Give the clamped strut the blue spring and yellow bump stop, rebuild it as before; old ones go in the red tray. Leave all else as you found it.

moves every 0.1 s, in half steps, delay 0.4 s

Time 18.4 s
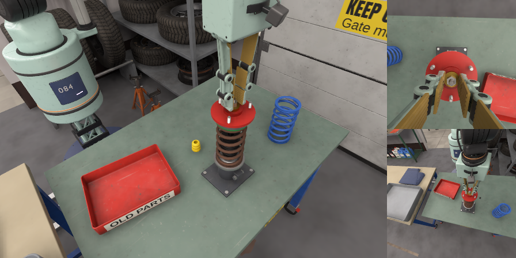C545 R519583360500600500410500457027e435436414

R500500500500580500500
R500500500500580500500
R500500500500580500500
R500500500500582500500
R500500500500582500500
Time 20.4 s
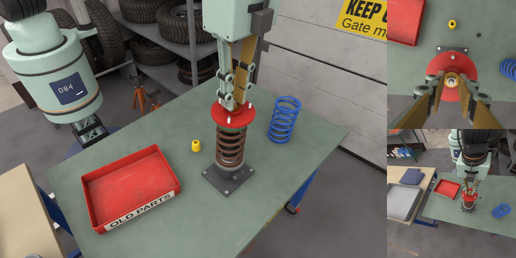C545 R519583360500600500588500547027e435436415

R500500500500580498500
R500500500500580498500
R500500500500580500500
R500500500500582500500
R500500500500582500500
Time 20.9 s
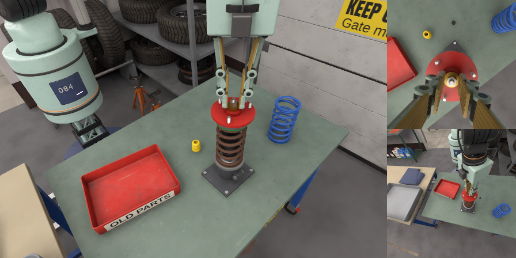C545 R519583360500600500596500471027e435436414

R500498500500580500500
R502500500500570500500
R500500500500540500500
hold
hold
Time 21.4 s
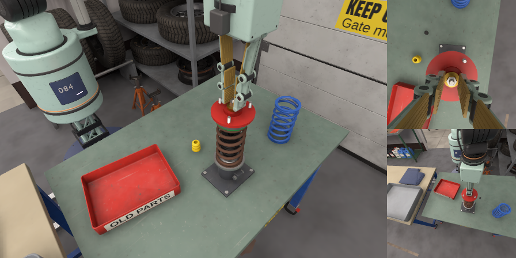C545 R519583360500600500548500412027e435436414

R500500500500500500481
R500500500500500500500
hold
hold
hold
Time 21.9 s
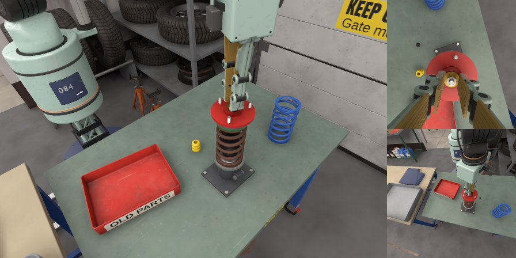C545 R519583360500600500524500403027e435436414

hold
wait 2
R500500500500466500500
R500500500500430500500
R500500500500418500500
R500500500500420500500
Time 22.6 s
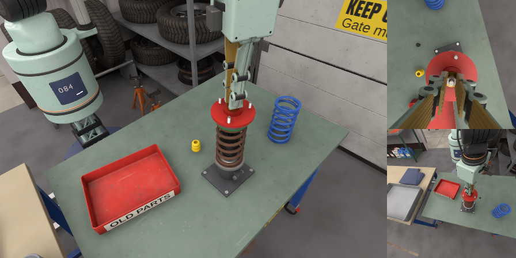C545 R519583360500600500525500403016e435436414

R500500500500420500500
R500500500500420500500
R500500500500420500500
R500500500500418500500
R500500500500418500500
